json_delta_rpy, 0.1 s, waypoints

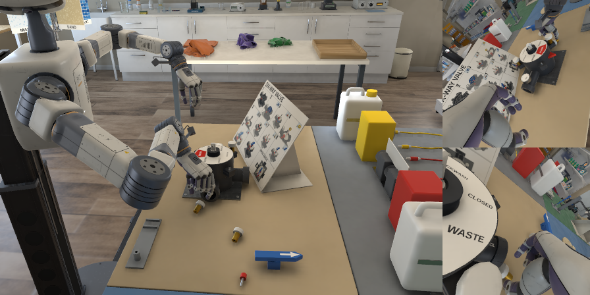R 456 -192 882, -9 -11 -99, 79 -61 0, 27, tips 15 17 125, 15 76 125, 7 43 75, -10 40 66, -21 39 60. L 482 242 1023, 0 0 -100, -57 82 0, 35, tips 15 -22 124, 23 -71 125, 7 -72 125, -10 -40 66, -21 -40 59. Base. Camera 358 -1137 1552, 16 87 -47, 98 -19 -2

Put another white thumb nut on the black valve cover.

{"right": {"position": {"x": -0.2, "y": 0.5, "z": -10.5}, "rotation": {"roll": 0.3, "pitch": 0.1, "yaw": 0.9}, "grip": 0.28, "thumb": {"thumb_x": 0.1, "thumb_y": 0.5, "thumb_z": -0.9}, "index": {"index_x": -0.8, "index_y": -0.1, "index_z": 0.0}, "middle": {"middle_x": 0.0, "middle_y": 0.0, "middle_z": 0.1}, "ring": {"ring_x": -0.1, "ring_y": 0.8, "ring_z": 0.2}, "little": {"little_x": 0.7, "little_y": 0.2, "little_z": -0.4}}, "left": {"position": {"x": -0.1, "y": 0.2, "z": 0.0}, "thumb": {"thumb_x": -0.2, "thumb_y": 0.0, "thumb_z": 0.0}, "index": {"index_x": 0.0, "index_y": -0.6, "index_z": 0.5}, "ring": {"ring_x": 0.0, "ring_y": 0.0, "ring_z": 0.2}, "little": {"little_x": 0.3, "little_y": 0.0, "little_z": 0.0}}, "base": {"forward": 0.1, "left": 0.3, "turn_left": 0.0}}
